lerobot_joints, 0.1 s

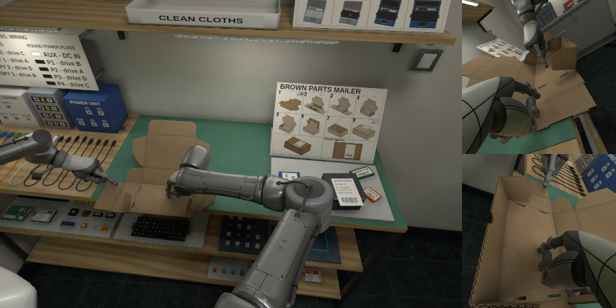R joints 74 44 -81 107 71 -54 20, 617 -40 866, -9 -17 -98, 48 86 -19, 0, tips 27 86 101, 31 119 132, 5 43 70, -11 41 64. L joints 63 66 -72 81 140 -53 -73, 653 297 858, 0 -25 -97, -22 95 -24, 0, tips 27 -85 102, 31 -119 131, 5 -43 71, -11 -41 63. Torso joints 691. Base. Camera 54 -270 1661, 71 8 -70, 11 -99 0
{"right_j1.pos": 73.7, "right_j2.pos": 44.4, "right_j3.pos": -80.7, "right_j4.pos": 106.8, "right_j5.pos": 71.2, "right_j6.pos": -54.4, "right_j7.pos": 20.4, "right_grip.pos": 0, "right_thumb_x.pos": 27.4, "right_thumb_y.pos": 86.1, "right_thumb_z.pos": 101.5, "right_index_x.pos": 31.0, "right_index_y.pos": 118.6, "right_index_z.pos": 131.7, "right_middle_x.pos": 5.3, "right_middle_y.pos": 43.1, "right_middle_z.pos": 70.2, "right_ring_x.pos": -10.9, "right_ring_y.pos": 40.6, "right_ring_z.pos": 63.5, "left_j1.pos": 63.0, "left_j2.pos": 66.4, "left_j3.pos": -72.1, "left_j4.pos": 80.8, "left_j5.pos": 140.4, "left_j6.pos": -53.1, "left_j7.pos": -73.4, "left_grip.pos": 0, "left_thumb_x.pos": 27.3, "left_thumb_y.pos": -85.4, "left_thumb_z.pos": 101.6, "left_index_x.pos": 31.1, "left_index_y.pos": -119.1, "left_index_z.pos": 130.9, "left_middle_x.pos": 5.4, "left_middle_y.pos": -43.2, "left_middle_z.pos": 70.7, "left_ring_x.pos": -10.8, "left_ring_y.pos": -41.1, "left_ring_z.pos": 63.5, "t1.pos": 690.8, "forward.pos": 0.0, "left.pos": 0.0, "turn_left.pos": 0.0}

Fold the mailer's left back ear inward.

{"right_j1.pos": 74.3, "right_j2.pos": 43.2, "right_j3.pos": -81.7, "right_j4.pos": 105.5, "right_j5.pos": 72.1, "right_j6.pos": -56.0, "right_j7.pos": 20.0, "right_grip.pos": 0, "right_thumb_x.pos": 26.9, "right_thumb_y.pos": 85.8, "right_thumb_z.pos": 101.9, "right_index_x.pos": 30.9, "right_index_y.pos": 115.8, "right_index_z.pos": 132.8, "right_middle_x.pos": 5.5, "right_middle_y.pos": 42.7, "right_middle_z.pos": 69.9, "right_ring_x.pos": -10.9, "right_ring_y.pos": 40.4, "right_ring_z.pos": 63.8, "left_j1.pos": 64.1, "left_j2.pos": 56.5, "left_j3.pos": -69.1, "left_j4.pos": 60.4, "left_j5.pos": 141.5, "left_j6.pos": -64.9, "left_j7.pos": -72.6, "left_grip.pos": 0, "left_thumb_x.pos": 26.8, "left_thumb_y.pos": -85.7, "left_thumb_z.pos": 102.4, "left_index_x.pos": 31.0, "left_index_y.pos": -118.9, "left_index_z.pos": 130.9, "left_middle_x.pos": 5.5, "left_middle_y.pos": -43.0, "left_middle_z.pos": 69.4, "left_ring_x.pos": -10.8, "left_ring_y.pos": -41.1, "left_ring_z.pos": 63.4, "t1.pos": 690.2, "forward.pos": 0.0, "left.pos": 0.1, "turn_left.pos": 0.0}
